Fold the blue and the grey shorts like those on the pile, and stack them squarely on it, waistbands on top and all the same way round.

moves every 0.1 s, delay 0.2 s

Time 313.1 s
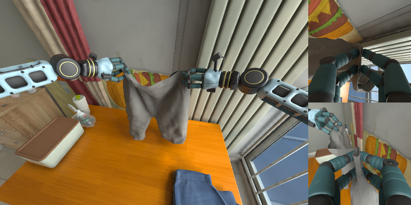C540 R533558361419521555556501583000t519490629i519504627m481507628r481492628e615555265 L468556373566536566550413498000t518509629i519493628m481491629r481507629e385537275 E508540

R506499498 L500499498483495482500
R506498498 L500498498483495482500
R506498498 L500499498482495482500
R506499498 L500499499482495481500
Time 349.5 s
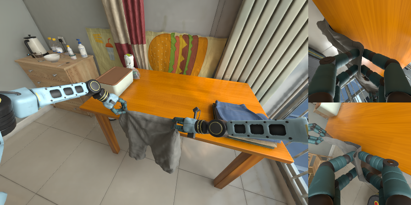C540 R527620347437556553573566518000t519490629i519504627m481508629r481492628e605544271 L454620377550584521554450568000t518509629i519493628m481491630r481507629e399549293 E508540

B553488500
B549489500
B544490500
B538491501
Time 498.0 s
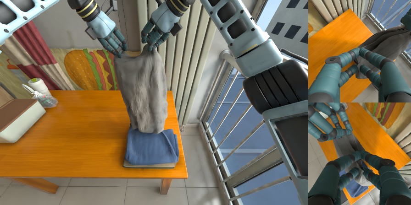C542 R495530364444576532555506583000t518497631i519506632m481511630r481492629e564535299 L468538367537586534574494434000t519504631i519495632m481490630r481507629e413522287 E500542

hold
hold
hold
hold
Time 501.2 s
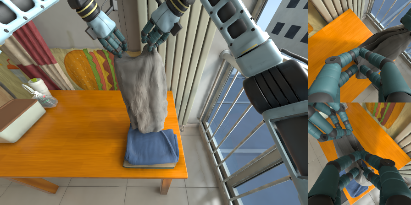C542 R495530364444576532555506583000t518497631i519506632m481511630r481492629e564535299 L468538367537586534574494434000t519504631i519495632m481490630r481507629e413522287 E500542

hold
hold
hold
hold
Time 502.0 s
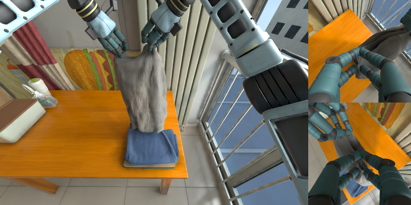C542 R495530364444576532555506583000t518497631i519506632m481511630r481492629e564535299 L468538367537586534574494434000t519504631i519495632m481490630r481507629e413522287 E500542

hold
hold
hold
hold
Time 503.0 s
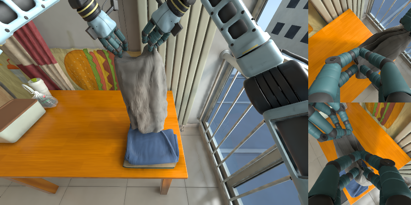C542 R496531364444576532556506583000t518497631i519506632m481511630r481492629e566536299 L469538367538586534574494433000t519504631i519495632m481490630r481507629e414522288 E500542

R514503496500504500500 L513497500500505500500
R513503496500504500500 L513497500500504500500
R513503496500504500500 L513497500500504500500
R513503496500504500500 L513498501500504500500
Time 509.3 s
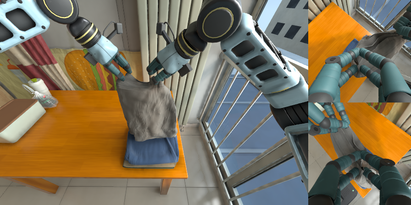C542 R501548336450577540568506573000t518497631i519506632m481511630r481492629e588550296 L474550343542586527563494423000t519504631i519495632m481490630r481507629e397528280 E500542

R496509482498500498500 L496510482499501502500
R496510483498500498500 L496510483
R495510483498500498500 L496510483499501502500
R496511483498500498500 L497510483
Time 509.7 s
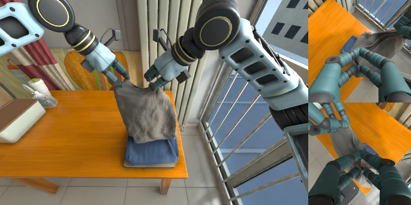C542 R499551331452579538568506573000t518497631i519506632m481511630r481492629e588550296 L472553338541587526563494423000t519504631i519495632m481490630r481507629e394528277 E500542

R496511483498499498500 L497511483498500501500
R496510484498500498500 L497510484
R497507488 L498507488499500501500
R499503492499500499500 L499504492
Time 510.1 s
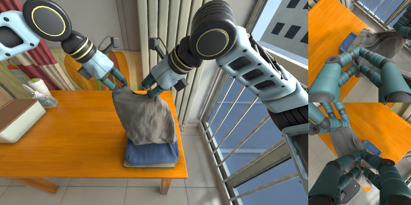C542 R498555326453581537568506573000t518497631i519506632m481511630r481492629e587551296 L471557333540588525563494423000t519504631i519495632m481490630r481507629e391530275 E500542

R500501496
hold
hold
hold
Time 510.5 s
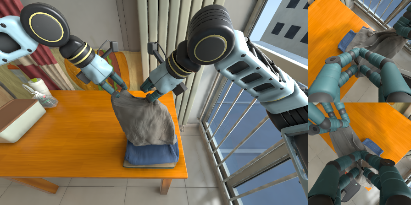C542 R497556324454581536568506573000t518497631i519506632m481511630r481492629e587551297 L471558331539589525563494423000t519504631i519495632m481490630r481507629e390531274 E500542

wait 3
R500503494500499499500 L500503493499499501500
R500507490499497499500 L499507488499498501500
R500510486499496499500 L499511483498497502500
R500512485498496499500 L499512482498497502500
R499513484498496498500 L499513481498496502500
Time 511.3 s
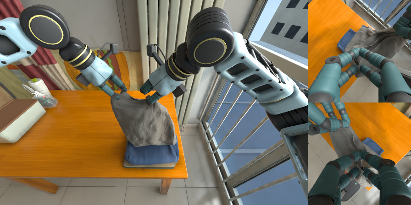C542 R497558322454582535567506574000t518497631i519506632m481511630r481492629e587552297 L470560329538589525564494423000t519504631i519495632m481490630r481507629e390531273 E500542

R499513485498496498500 L499514481498496502500
R499513485498496498500 L499514481498496502500
R500513485498496498500 L499514482498497502500
R500514485498496498500 L500514482498497502500e496500494
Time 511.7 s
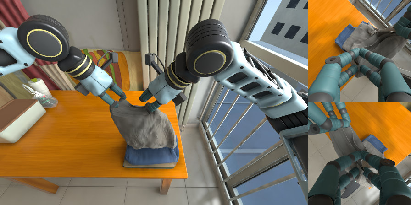C542 R496562318454583531564506577000t518497631i519506632m481511630r481492629e588554297 L470564324536590524567493426000t519504631i519495632m481490630r481507629e388532271 E500542

R500514486499496498500 L500514482499497502500
R500514486499496499500 L500514482499496502500
R500514486499496499500 L500514481499496501500
R500514486499496499500e503505498 L500515482498496501500
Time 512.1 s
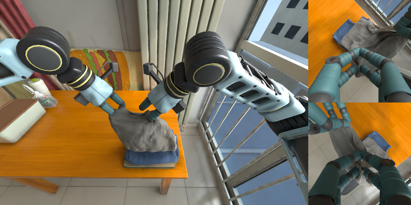C542 R496566314455585528561506579000t518497631i519506632m481511630r481492629e588556296 L470569319533591524570494429000t519504631i519495632m481490630r481507629e386533269 E500542

R500514486499496498500e505503498 L500515482498496501500
R500515487499496498500e505504498 L500516483
R500516487499495498500e504506498 L500516483499497502500
R500517489499495499500e502510498 L500517484499496501500
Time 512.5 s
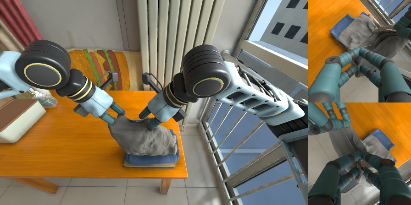C542 R496571310455585525557506582000t518497631i519506632m481511630r481492629e589558296 L469574314531592524573493432000t519504631i519495632m481490630r481507629e384534267 E500542

R501518490499495499500 L500518485499496501500
R501518491500496500500 L500519487499496501500
R501519492500496500500 L500519488500496501500
R500520493500496500500 L500519489500496500500
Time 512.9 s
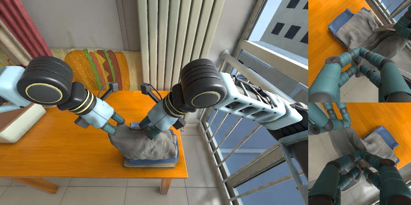C542 R496577307454586522553506585000t518497631i519506632m481511630r481492629e590560295 L469579309529592525576494435000t519504631i519495632m481490630r481507629e383535266 E500542

R500520494500496500500 L500519490500495500500
R501519499500499500500 L500518495500495499500
R501516504501502501500 L500515502501494499500
R501513511501505501500 L500512510502495499500
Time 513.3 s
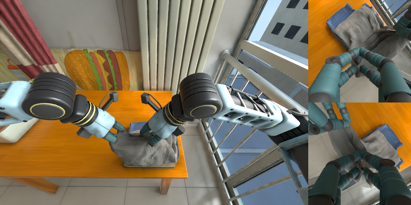C542 R496583305453586521550506587000t518497631i519506632m481511630r481492629e592564294 L469585306528592526579494439000t519504631i519495632m481490630r481507629e382537265 E500542

R501510516501506501500 L500509515502495499500
R501507519501506501500 L499506518502496500500
R501505520500505501500 L499504519501496499500
R501504521501504501500 L500503519501497499500
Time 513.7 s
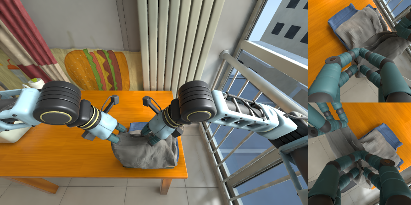C542 R496587309453585523553506584000t518497631i519506632m481511630r481492629e593566293 L469589310527592529582493443000t519504631i519495632m481490630r481507629e382539266 E500542

R501503521501504501500 L500502520501497499500
R501503521501504500500 L500502520502497500500e505497508
R501502521501504500500 L500502520e506496508
R501502521501504501500 L500501521502497500500
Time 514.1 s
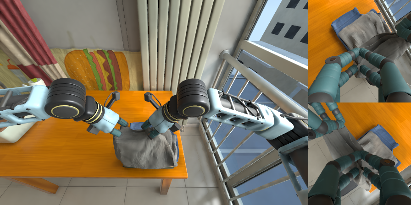C542 R496589315454585526557506582000t518497631i519506632m481511630r481492629e593567293 L469590316527591531584493446000t519504631i519495632m481490630r481507629e383539268 E500542

R501501520 L500501520
R501500515501502501500 L500500514
hold
R501499502500501500500
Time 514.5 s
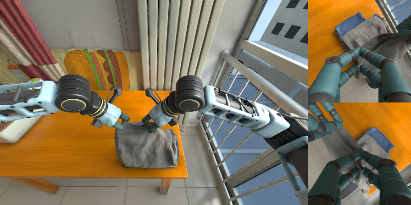C542 R496589322454584528560506580000t518497631i519506632m481511630r481492629e592568293 L468591323526591533585494448000t519504631i519495632m481490630r481507629e385538271 E500542

hold
L500499499
hold
hold
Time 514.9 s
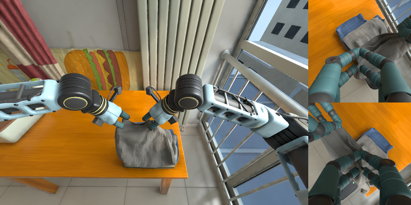C542 R496589324454584528561506579000t518497631i519506632m481511630r481492629e592568293 L468591324526591533585494448000t519504631i519495632m481490630r481507629e386538271 E500542

hold
hold
hold
hold
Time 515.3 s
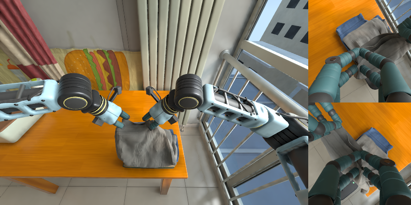C542 R496589324454584528561506579000t518497631i519506632m481511630r481492629e592568293 L468591324526591533586494448000t519504631i519495632m481490630r481507629e386538271 E500542

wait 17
R501503506500502501500 L500502505500498499500
R501506513499504502500 L500505512500497498500
R501510518499505503500 L500508517500496497500
R501511520499506503500e500504499 L500509520500496497500
R501512520499506503500 L499510520500496497500
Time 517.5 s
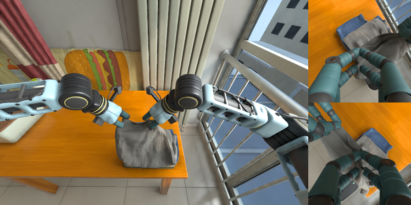C542 R496590325454584529562507578000t518497631i519506632m481511630r481492629e592568293 L468592326527590533586493450000t519504631i519495632m481490630r481507629e386538272 E500542

R502511521499507503500 L499510520500496497500
R502512520499507503500 L499510519500496496500
R502512520499507504500 L499511519500496496500
R501513519499507504500 L499511519500496496500
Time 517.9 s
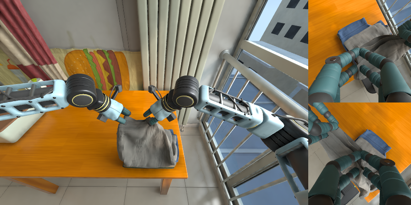C542 R496594332453583530567510574000t518497631i519506632m481511630r481492629e592570293 L468595332528590534588490453000t519504631i519495632m481490630r481507629e387540274 E500542

R502513519498507504500 L499512518500496497500
R502513519498507504500 L499512518501496497500
R502514519499507503500 L499513518501495497500e506503508
R502514519499507504500 L500513518500495497500
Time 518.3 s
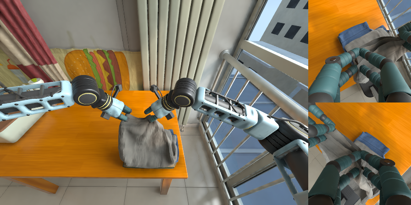C542 R497598338452582532571514568000t518497631i519506632m481511630r481492629e591572292 L468599338530589535589486457000t519504631i519495632m481490630r481507629e388542276 E500542

R502515518499508504500 L499514518500495496500
R502515517498508504500 L499514517500495496500
R502516517498508504500 L499515517500495496500
R502515517498508504500 L499515516500495496500
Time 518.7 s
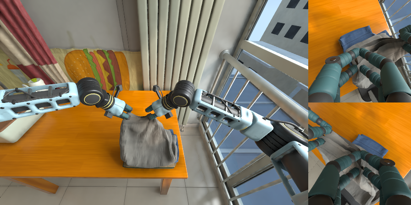C542 R497602345452581534576519563000t518497631i519506632m481511630r481492629e590575292 L467603344532588536591483462000t519504631i519495632m481490630r481507629e390543278 E500542

R502516517499508504500 L499516516500495496500
R502516517499509504500 L499516516500495496500
R502517516499509504500 L499517516500495496500
R502517515498509505500e496506499 L499517516500494496500
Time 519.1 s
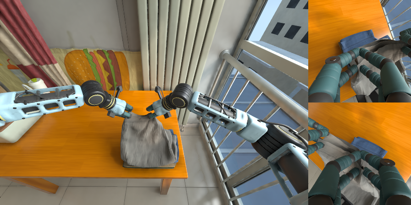C542 R497608350451579537580523555000t518497631i519506632m481511630r481492629e589578291 L467608350534586538592479466000t519504631i519495632m481490630r481507629e391546280 E500542

R503518515498509505500 L499518515501494496500
R503518515498509505500 L499519514501494496500
R503519514498509505500 L499519513500494495500
R503520513498510505500 L498519513500494495500
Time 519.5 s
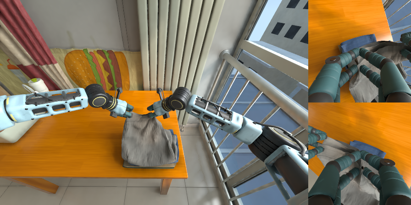C542 R498613356451578540584528547000t518497631i519506632m481511630r481492629e588580291 L467614355535585539593475472000t519504631i519495632m481490630r481507629e393549283 E500542

R503519512498510505500 L498519512500494495500
R502520512498510505500 L498519512500494495500e506509506
R503520512498510505500 L498520511500493495500e507509507
R503520512498511505500 L498520511500493495500
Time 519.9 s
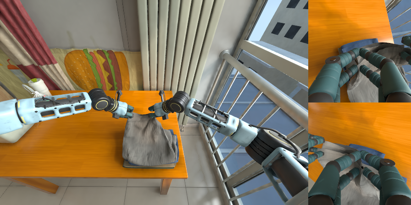C542 R499620361451576543586534538000t518497631i519506632m481511630r481493629e586583290 L466620360537583542593470478000t519504631i519495632m481490630r481507629e394552284 E500542

R503521511498511506500 L498521511500493495500
R503521510498512506500 L498521510500493495500
R503522508497512506500 L498521509500493494500
R503522507497512506500 L499521506500492494500
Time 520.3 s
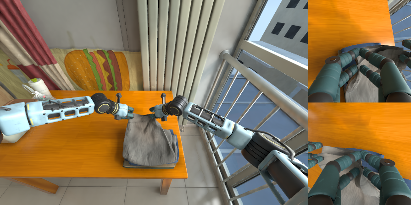C542 R499626365452575546588539527000t518497631i519506632m481511630r481493629e584587289 L466626364538581544592465484000t519504631i519495632m481490630r481507629e396555286 E500542

R503522505497512506500 L499522505500492494500
R503522503498511506500 L499522503500493495500
R503524501498510505500 L499523502500494495500
R503524501498510505500e495511495 L499524500500494495500
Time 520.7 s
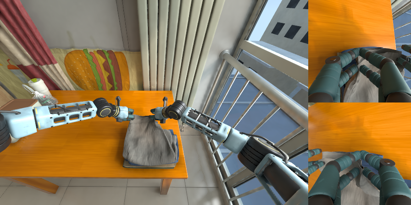C542 R500633368453573550588546515000t518497631i519506632m481511630r481493629e582591288 L465633366540579547591459492000t519504631i519495632m481490630r481507629e397559287 E500542

R503523500498510505500e494510495 L498522500500494495500e504511503
R502517500498508504500e496507497 L498517499500495497500
L499509499
hold
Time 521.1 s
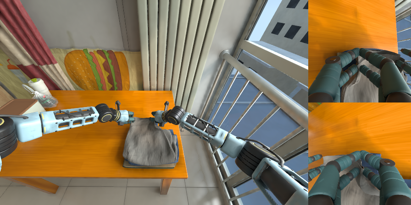C542 R501640369455572553586551504000t518497631i519506632m481511630r481493629e581594286 L465640367541577549589454498000t519504631i519495632m481490630r481507629e398563287 E500542

hold
hold
hold
hold
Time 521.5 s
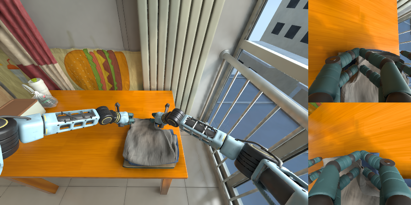C542 R501643369456571554585553500000t518497631i519506632m481511630r481493629e580595285 L464643367541576550588453500000t519504631i519495632m481490630r481507629e399564287 E500542

hold
L501499499
hold
L501499500
hold
L501499499
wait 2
R502503498501500499500t500520488i500468478m500474485r500524486 L499503498t500480488i500533477m500527484r500476486
R503507498t500518490i500471481m500477488r500521488 L498507497500500501500t500482490i500530480m500523487r500479488
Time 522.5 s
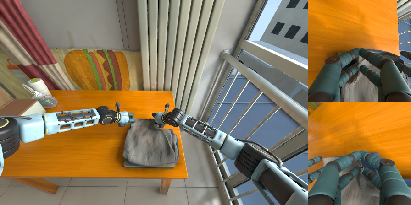C542 R501643369456571554585553500000t518497631i519506632m481511630r481493629e580595285 L464643368540576550588453500000t519504631i519495632m481490630r481507629e399564288 E500542

R503507499501501497500t500512493i500478487m500482492r500515492 L498508497500500502500t500488493i500522486m500518491r500484492
R502505499500501496500t500500498i500494495m500493498r500504499 L500505498500500503500t500499498i500506495m500506498r500496499
R500501499500501495500t500491500i500506499m500502501r500495502 L501502498500500504500t500508500i500493498m500497501r500506502
R499500499500500495500i500507499r500494502 L501500498500500504500i500491499m500497501r500506502
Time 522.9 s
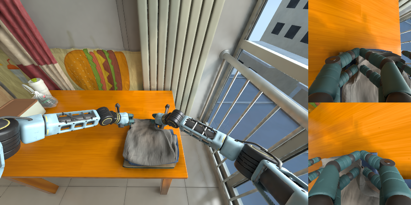C542 R502645369457572555586551500000t518496631i519506632m481511630r481492629e580596285 L464645367540577550589454500000t519506631i519495632m481490630r481507629e399565288 E500542

R499499499500500494500t500491500i500510500m500505500r500491501 L501499498500500505500t500509501i500490500m500493501r500510502
R499499499500500494500t500494500m500505500r500492500 L501499499500500505500i500492500
R499499499500500494500t500494500i500507500m500505500r500494500 L501500499500500505500t500506500i500493500m500494500
R499499499500500494500t500494500i500506500m500505500r500496500 L502500499500500505500t500505500i500494500m500495500r500505500
